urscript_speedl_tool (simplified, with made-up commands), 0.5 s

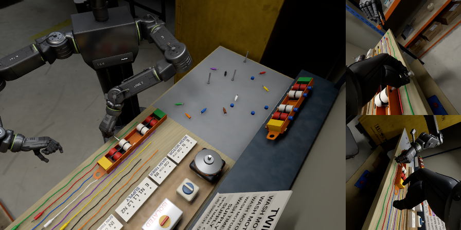R -456 777 399, 37 88 -29, 80 -14 58, 31, tips 13 10 105, 13 69 106, 5 37 62, -8 33 55, -18 32 50. L -280 856 550, 7 100 -5, 60 0 80, 3, tips 12 -30 105, 20 -46 105, 6 -46 105, -9 -35 47, -18 -35 43. Base. Camera 1748, 1 79 61, 100 -1 0

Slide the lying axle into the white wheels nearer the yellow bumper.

right: speedl(in_tool([0.000, 0.000, 0.000, 0.00, 0.00, 0.00]), a=5)
right: rq_move(157)
right: set_thumb([0.000, 0.000, 0.000])
right: set_index([0.000, 0.000, 0.000])
right: set_middle([0.000, 0.000, 0.000])
right: set_ring([0.000, 0.000, 0.000])
right: set_little([0.000, 0.000, 0.000])
left: speedl(in_tool([-0.017, 0.002, 0.004, 0.01, 0.02, 0.03]), a=5)
left: rq_move(255)
left: set_thumb([0.003, 0.001, 0.002])
left: set_index([0.000, 0.000, 0.000])
left: set_middle([-0.002, 0.002, 0.001])
left: set_ring([0.000, 0.000, 0.000])
left: set_little([0.000, 0.000, 0.000])
set_base([0.000, 0.000, 0.000])
